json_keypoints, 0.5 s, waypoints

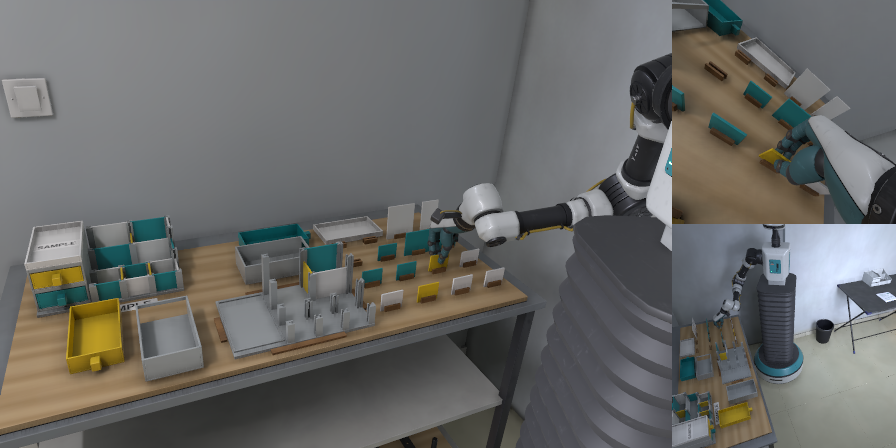R 282 -457 58, 0 -1 -100, 41 -91 1, 0, tips 15 40 124, 24 54 125, 6 53 125, -10 40 62, -21 40 56. Base. Camera 535 656 692, 1 -90 -44, -100 -3 3
{"arm": {"points": [282.5, -456.5, 177.5, 278.1, -448.1, 57.5, 286.3, -466.3, 57.6], "thumb": [15.1, 39.6, 124.2], "index": [23.6, 54.1, 125.2], "middle": [6.5, 53.5, 125.4], "ring": [-9.5, 40.5, 61.6], "little": [-20.8, 40.0, 55.7]}, "base": [0.0, 0.0, 0.000]}

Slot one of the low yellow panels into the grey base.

{"arm": {"points": [301.8, -437.6, 231.1, 296.7, -429.7, 111.1, 307.4, -446.6, 111.2], "thumb": [17.0, 54.3, 118.6], "index": [22.3, 48.3, 122.9], "middle": [5.4, 46.2, 121.5], "ring": [-10.0, 40.8, 57.3], "little": [-20.9, 40.2, 52.3]}, "base": [0.2, 0.1, 0.000]}
